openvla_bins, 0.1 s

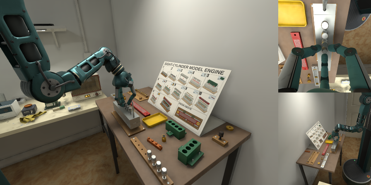R -73 51 644, 5 93 36, -100 4 3, 20, tips 0 -18 152, 16 9 152, -16 9 153. Base. Camera 395, -7 -93 -37

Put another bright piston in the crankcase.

128 121 125 128 129 128 35 128 128 128 128 128 128 128 128 128 128 128 128
